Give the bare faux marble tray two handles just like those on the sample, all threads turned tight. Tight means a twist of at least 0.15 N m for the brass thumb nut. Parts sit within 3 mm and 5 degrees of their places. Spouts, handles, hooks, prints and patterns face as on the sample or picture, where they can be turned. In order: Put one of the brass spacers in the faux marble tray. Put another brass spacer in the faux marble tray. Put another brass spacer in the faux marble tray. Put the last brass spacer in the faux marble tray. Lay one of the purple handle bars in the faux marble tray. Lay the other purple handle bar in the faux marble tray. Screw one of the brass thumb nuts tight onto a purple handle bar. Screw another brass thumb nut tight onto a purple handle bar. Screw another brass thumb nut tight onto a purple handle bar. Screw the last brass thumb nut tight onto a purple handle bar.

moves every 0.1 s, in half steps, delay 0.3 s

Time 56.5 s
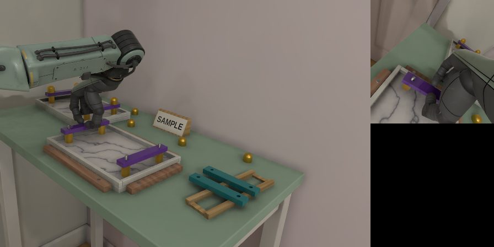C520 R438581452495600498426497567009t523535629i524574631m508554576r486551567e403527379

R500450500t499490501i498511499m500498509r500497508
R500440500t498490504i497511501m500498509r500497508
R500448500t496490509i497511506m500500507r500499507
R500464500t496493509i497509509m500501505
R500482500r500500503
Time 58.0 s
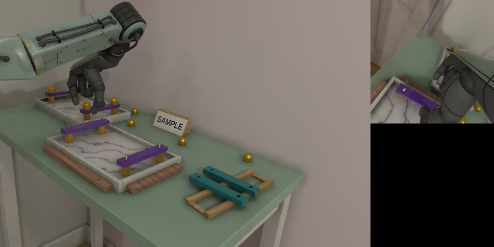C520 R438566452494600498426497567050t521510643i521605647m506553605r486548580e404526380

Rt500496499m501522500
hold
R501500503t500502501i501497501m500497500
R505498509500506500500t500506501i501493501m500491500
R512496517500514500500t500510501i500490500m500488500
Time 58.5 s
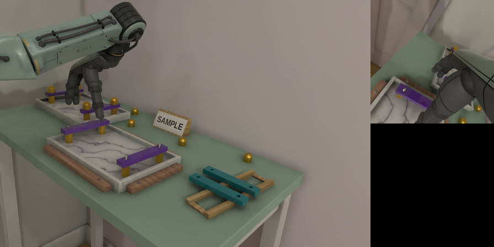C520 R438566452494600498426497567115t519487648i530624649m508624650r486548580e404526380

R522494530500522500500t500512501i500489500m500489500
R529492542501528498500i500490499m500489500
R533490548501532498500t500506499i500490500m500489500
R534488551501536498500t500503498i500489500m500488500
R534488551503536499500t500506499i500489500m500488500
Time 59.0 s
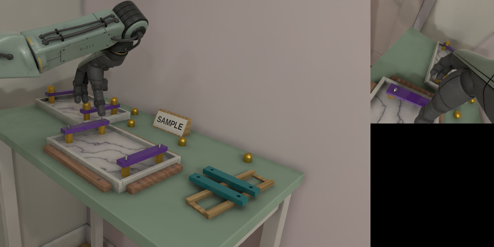C520 R441565457494600498435497576094t519499651i531612650m508612650r486548580e405526382

R534488551503536499500t500509500i500489500m500488500
R534488551501538498500t500511500i500489500m500489500
R534490551502536496500t500511500i500494500m500495500
R536488551503536497500t500511500i500495500m500496500
R534488551503536499500t500511500i500496500
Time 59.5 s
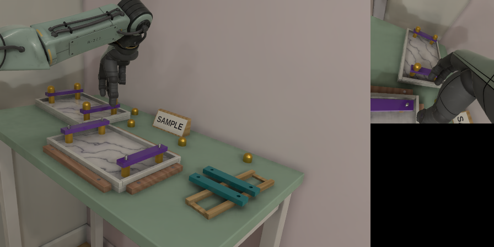C520 R451562471494600500464498593067t519509649i531596650m508593650r486548580e408523386

R533490548501534498500t500501500i500497500m500497500
R530490544502532496500t500499500i500499500m500499500
R520494533502524496500t500501500i500499500
R514494522501516498500
Rt501509499i500496500m500497499r500500498
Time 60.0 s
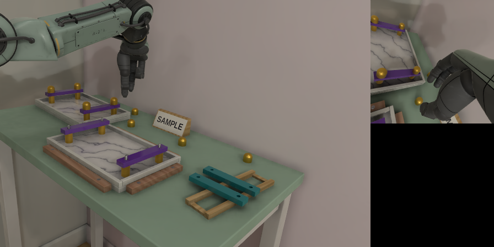C520 R460559485496600502497498600047t519521649i531588650m508587650r486548580e410519392

Rt500502500i501500500m500501500r500500501
R500500500t500501500i500501500m500501500r500500501
Rr500500501
hold
R500510500e499512497
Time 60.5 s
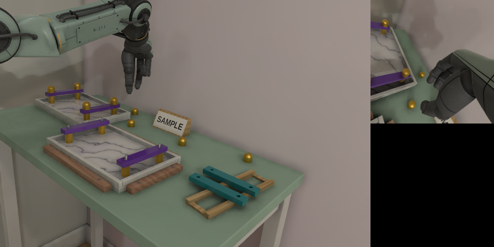C520 R463558489497600503507497600041t520526648i531586650m508586649r487548579e410518394

R500524500e499526497
R498538499e499540497
R500548500e497546497
R500556500e497546497
R500550500e499544497
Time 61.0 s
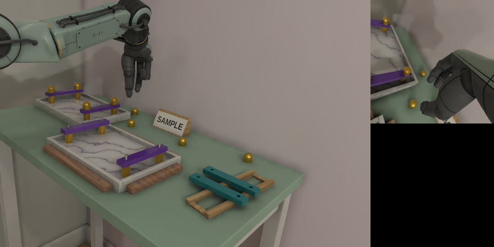C520 R463562489497600503507497600044t520525649i531588650m508588650r486548580e410520394

R500544500e499544497
R500542500e499544497
R500538500e498542499
R500528500e500540500
Re500524500
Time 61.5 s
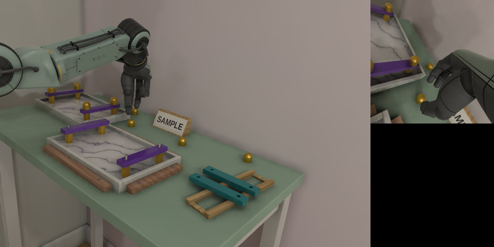C520 R463576489497600503507497600044t520525649i531588650m508588650r486548580e410533394

hold
hold
hold
hold
R502518501t500502500i500499500m500499500
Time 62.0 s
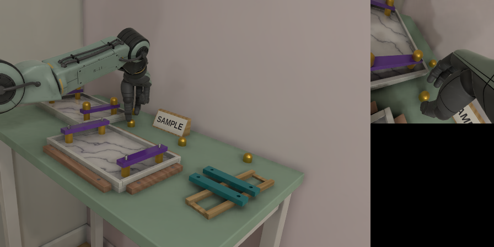C520 R463580489497600503507497600044t520525649i531588650m508588650r486548580e410540394

R502534501t500505500i500495500m500496500
R502534501t500509500i500492500m500492500
R500526500t500511500i500490500m500490500
R500514500t500511500i500489500m500489500
Rt500501500i500499500m500499500
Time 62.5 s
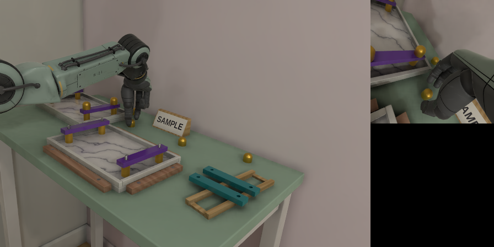C520 R463585489497600503507497600039t520527649i531585650m508585650r486548580e410540394

R500504500t500506498i500497499m500498499r500500498
Rt501512496i499495498m500495498r500500496
Rt501516496i499491498m500492498
Rr500500496
Rr500500497
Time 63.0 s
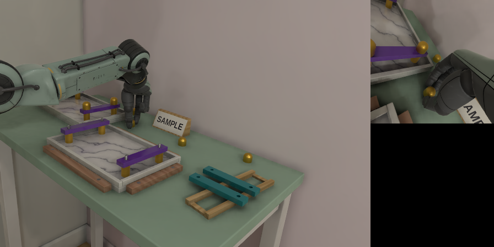C520 R463588489497600503507497600020t520537648i531576650m508577649r486548579e410540394

R500500500r500500497
R498486499r500501497
R495468491r500501497
R483452470503504499500
R471448447500506500500m500494497r500501497
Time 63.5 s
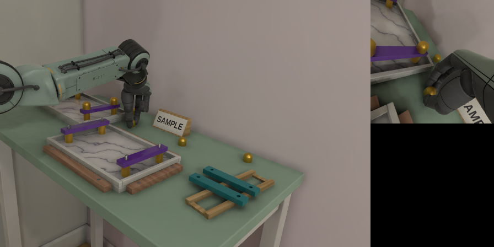C520 R463587489497600503507497600016t520539648i531574650m508575649r487548573e410541394

R461450432500508500500
R458454424500508500500
R456460423499508502500r500501498
R459462426497506501500
R467470441497504501500
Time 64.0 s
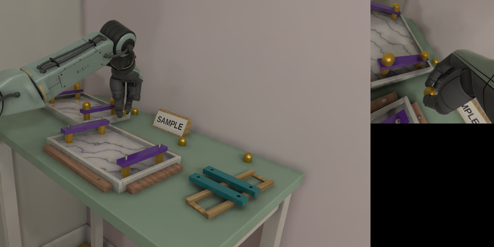C520 R456575477498600505512496599016t520539648i531574650m508575649r486550569e404547386

R479480460497504503500
R489490480
hold
R500500500500500500500
R500500500500500500500
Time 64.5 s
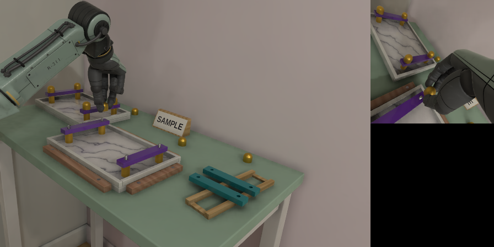C520 R447567461498600504517496598016t520539648i531574650m508575649r486551567e395553376

hold
R500510500499500502500
R498526499500500504500
R498528499
R498520499501500503500
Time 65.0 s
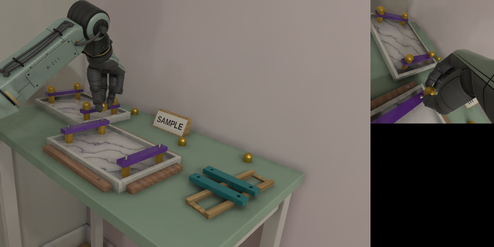C520 R447567461498600504517497598016t520539648i531574650m508575649r486551567e395553375

R498516499
R498516499
R500510500
hold
hold
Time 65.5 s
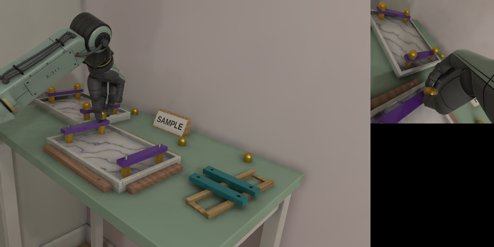C520 R446573461495600504517497598016t520540648i531574650m508575649r486551567e394554374

R500504500t501507498i499496499m500496499
Rt500501500i500499500m500499500
R500504500t500499500i500501500m500501500
hold
R502504496498500495500t500499500i500501500m500501500
R505500494496500489500i500501500m500501500
R518498484495500491500t500496500i500504500m500504500
R530500483
R529502509t500497500i499500499m500502500
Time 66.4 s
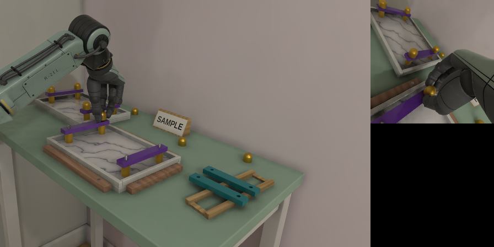C520 R447574460498600503517497598020t520538648i531577650m508577649r486551567e393554373

R511502538i498497499
R464500541t500499500i499499499r500499503
R427498522t500498500i500499500r500499506
R431498487r500499506
R469500462t507508499r500499504
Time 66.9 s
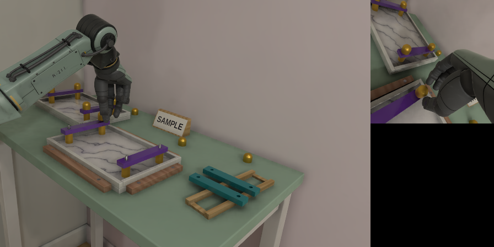C520 R451574463500600501517499599028t519533648i530581650m508579649r486551567e396553376

R533502460t502503500m500501500r500499504
R581500477t500501500r500499504
R569502512m499496499
R525502538500502500500t499499500
R462498540r500500501
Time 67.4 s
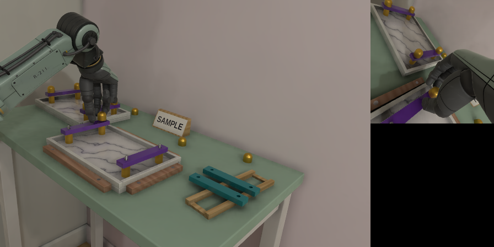C520 R446574459501600502517498599030t520533648i531580650m509584650r487549575e390555372

R422496522r500500502
R433498487
R472500461t507508499
R536502459t502502500i500501500
R581500477
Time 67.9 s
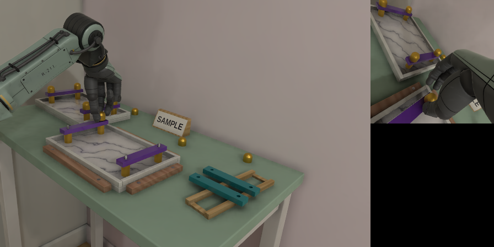C520 R442574464501600502517498599033t517528649i531580650m508580649r487549579e392554375

R568502511
R524502539t499500500i499496499m500498500
R463498543
R424496523i500499500
R431498487
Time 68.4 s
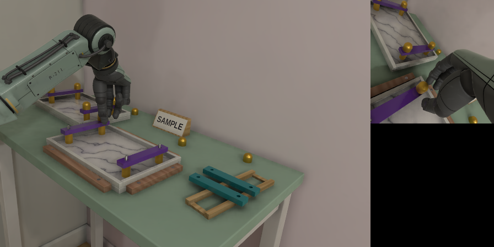C520 R452574461500600502517498598030t520532649i531581650m508581649r487549579e395554374

R472500461t507508499
R536502459t502502500
R581502477
R568502511t499500500
R524502539
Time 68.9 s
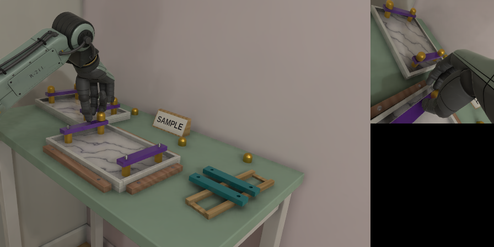C520 R441573460501600502517497598030t520532648i531580650m509583650r487549579e389556371

R464498541
R424498523
R433498487
R472500461t507508500
R536502459t502502500
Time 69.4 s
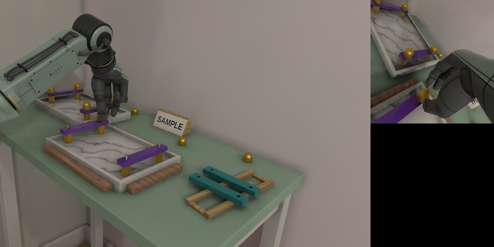C520 R447574464500600501517499598035t514527649i531580650m508580650r487549579e395553376

R581500477
R568502511
R524502539
R461498542t499500500
R424498523
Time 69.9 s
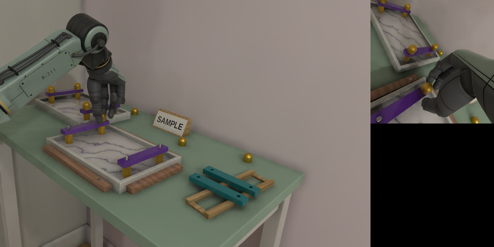C520 R451574459500600502517498598031t520532649i532583650m508581650r487549579e393555372

R433500487t503502500
R472500461t506508499
R536500459t502502500
R581500477
R568502511
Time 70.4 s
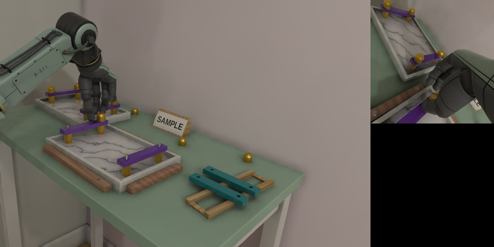C520 R440574462501600502517498598030t519531649i531580650m508580650r487549579e390555373

R524502539
R464500541
R424498523
R431498487
R472500461t506508499
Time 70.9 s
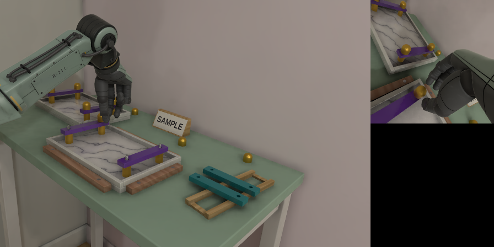C520 R451574464500600502517498598030t519531649i531580650m508580650r487549579e396553376

R536502459t501502499
R582502478
R569504512t499499500
R527502538
R465498539
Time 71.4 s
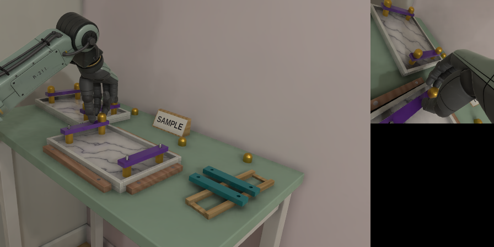C520 R446573459501600503517497599031t520532648i531581650m509585651r487549579e390555371

R425498521
R433498487t503502500
R466500463t508506500
R521500472
R557502495t500501500
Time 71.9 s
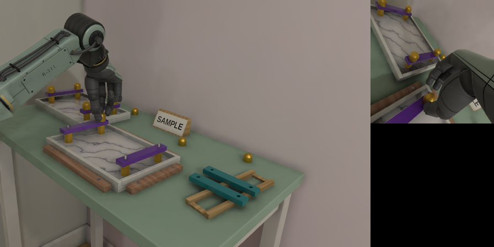C520 R443574464500600502517498599033t516528649i531580650m508580650r487549579e392554375

R548502502
hold
R500498500
hold
hold
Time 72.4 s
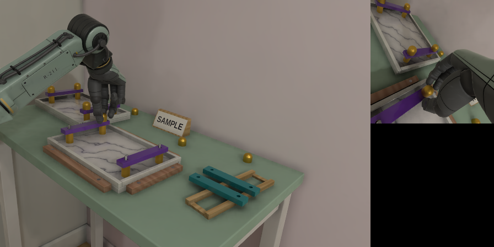C520 R448574460500600502517498598029t519532649i531580650m508580650r487549579e393554373

hold
R502502501
R502500501
hold
R500500500
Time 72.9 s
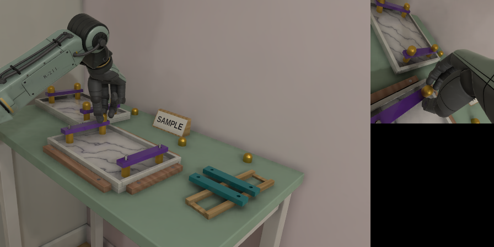C520 R448574460500600502517498598029t519532649i531580650m508580650r487549579e393554373

hold
hold
R493500501503500499500t500503500i500497500m500497500
R488500503t500505500i500495500m500495500
R490502502503500499500m500495500
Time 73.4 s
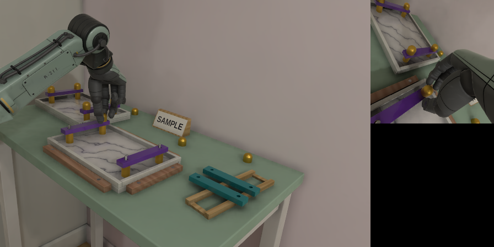C520 R448574460500600502517498598029t519532649i531580650m508580650r487549579e393554374

Rt500504500i500495500m500495500
Rt500504500i500495500m500499500
R500500500t500499500i500495500
Rt500506498i499497499m500496498
R500502500t502521493i498491496m499489495r500500497
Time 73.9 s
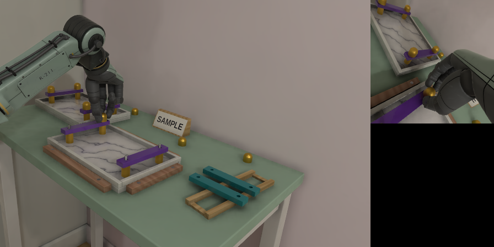C520 R447574461501600504517496598019t520537649i531575650m508575650r487549579e392555372

Rt503530489i497487495m499485494
R500502500500502500500t503528490r500500496
R500502500500516500500r500500497
R500502500500532500500t503529489i498487495r500500497
R500502500500538500500t505532487i498485495m499484493r500500497
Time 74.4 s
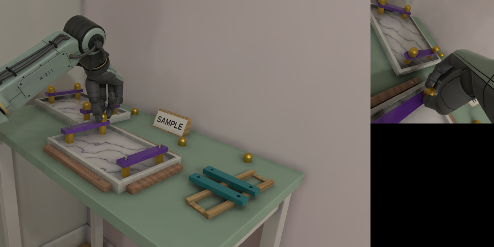C520 R447574461501600504518496598015t519539648i530572649m508573649r487549577e392555372

R503502499500540500500t507536484i497484493m499482491r500501497
R503502499500540500500t509538483i497484494m499480491r500501497
R503502499500538500500r500501497
R503500499500524500500r500501497
hold
